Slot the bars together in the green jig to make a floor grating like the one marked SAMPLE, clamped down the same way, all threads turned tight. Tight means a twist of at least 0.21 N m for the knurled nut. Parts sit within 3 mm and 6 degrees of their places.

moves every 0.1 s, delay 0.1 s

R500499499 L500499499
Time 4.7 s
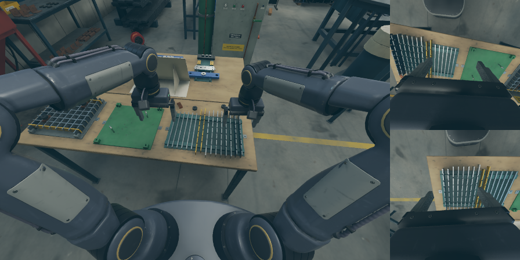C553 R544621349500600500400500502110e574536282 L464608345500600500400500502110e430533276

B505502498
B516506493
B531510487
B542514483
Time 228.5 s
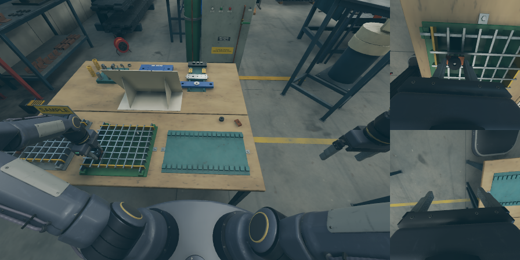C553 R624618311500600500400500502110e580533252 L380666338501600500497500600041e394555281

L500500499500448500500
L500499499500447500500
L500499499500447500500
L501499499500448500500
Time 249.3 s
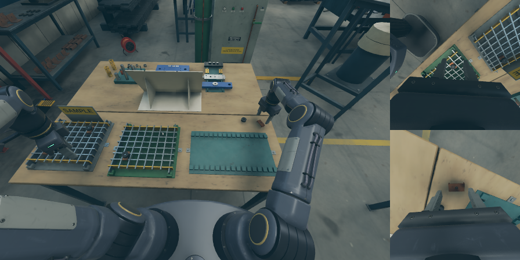C554 R599670400500600500544500410065e586587326 L391618314500600500431500572041e429531251

hold
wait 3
R501499499
hold
hold
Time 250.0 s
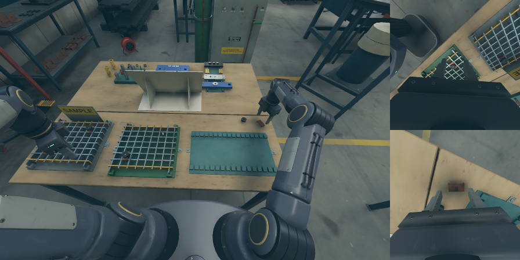C553 R599669400500600500544500410065e586587326 L391618314500600500431500572041e429531252

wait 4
R500511497500503500500
R500522496500506500500
R500524496
R500517498501501500460
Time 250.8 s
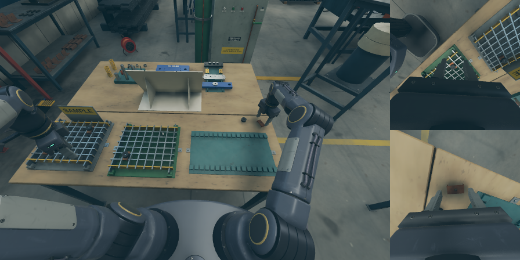C553 R599676399500600499539500408065e587590327 L391618314500600500431500572041e429531252

R499510499501500500460
R499504499500500500460
hold
R500499499500500500460
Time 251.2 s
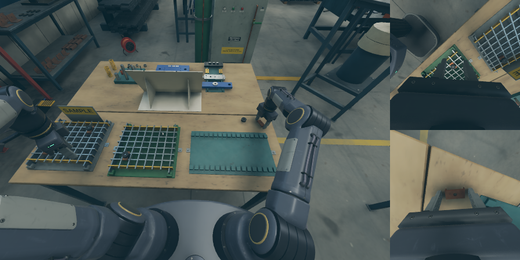C553 R599680399500600500539500408050e587591327 L391618314500600500431500572041e429531252

R500499499500500500460
R500499499500500500490
R500499499500500500490
R500499499501500500490
hold
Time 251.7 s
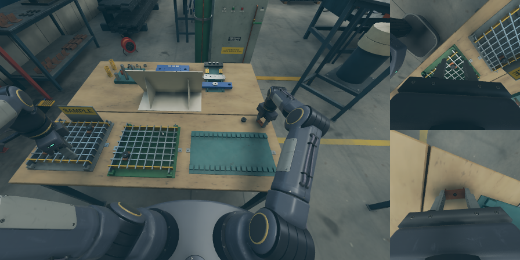C554 R599680399500600500539500408047e587591327 L391618314500600500431500572041e429531252

R500499499500500500500
hold
hold
hold
R500486499
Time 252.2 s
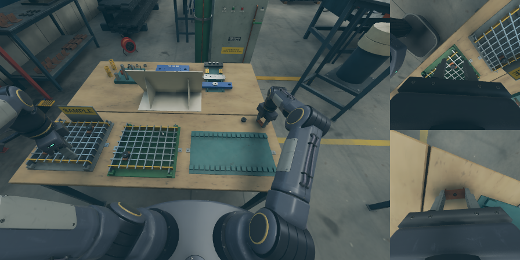C554 R599680399500600500539500408047e587591327 L391618314500600500431500572041e429531252

R500472499
R499460499500501500500
R495456498
R481460496500502500500
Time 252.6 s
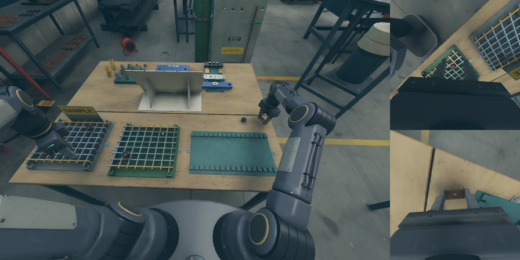C554 R599668399500600500538500408047e586583325 L391618314500600500431500572041e429531252

R465472492500504500500
R455485490500505500500
R450494490500504500500
R449499490500504500500
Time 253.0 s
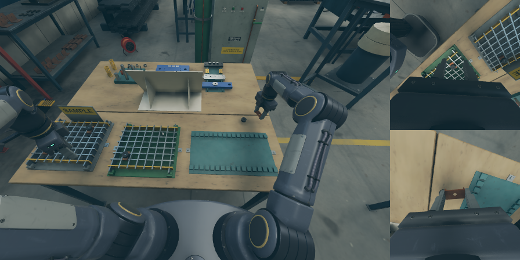C553 R586658396500600501533500406047e582573322 L391618314500600500431500572041e429531252

R449499489500504501500
R449499489500504501500
R449499489500504500500
R449499489500504500500
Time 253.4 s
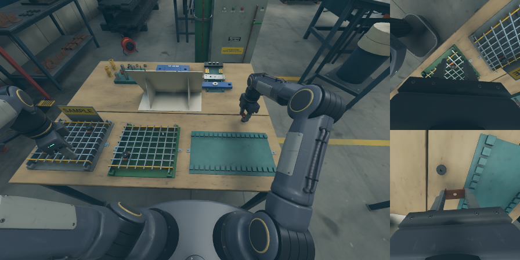C553 R561657392500600501527501404047e571565321 L391618314500600500431500572041e429531252

R449499489500505501500
R449499490500505501500
R449499489499504500500
R448499489499504500500
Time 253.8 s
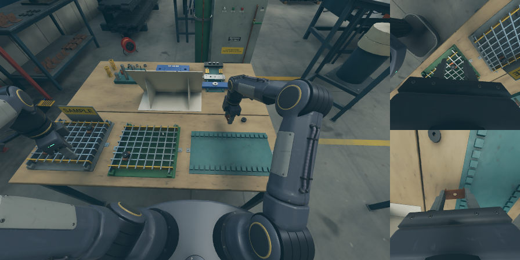C553 R539657387500600500520500402047e561562321 L391618314500600500431500572041e429531252

R449499489500504500500
R449499489501504500500
R449499490500504501500
R448499490500504501500
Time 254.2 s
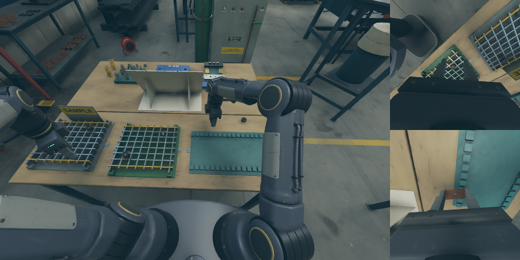C553 R517657382500600500514500401047e549562322 L391618314500600500431500572041e430531252

R449500489500504500500
R449499489500505500500
R449499489500505501500
R450499489501504501500
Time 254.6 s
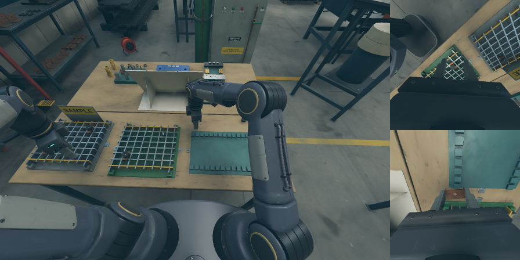C553 R497657378500600500508500400047e538564322 L391618314500600500431500572041e430531252

R451499489500504500500
R449499489500504500500
R449500490500504500500
R453501490501503501500
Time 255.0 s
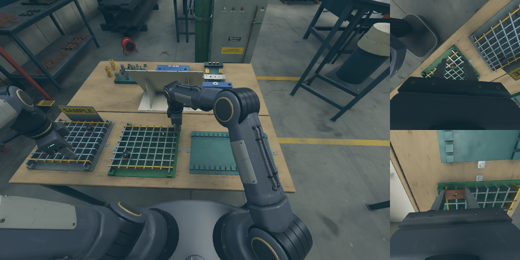C553 R472657373500600500501500400047e520570320 L391618314500600500431500572041e430531252

R458504491501502501500
R471508493
R481512495
R492508498
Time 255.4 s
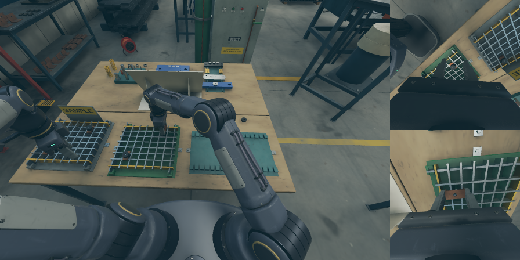C553 R456660370500600500498500400047e510578319 L391618314500600500431500572041e430531252

hold
hold
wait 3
R502500499
hold
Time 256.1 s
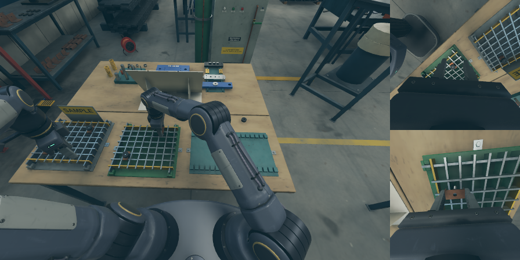C553 R455662370500600501498501400047e510578319 L391618314500600500431500572041e430531252

hold
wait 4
R502503499499501500500
R502508499
R502510499
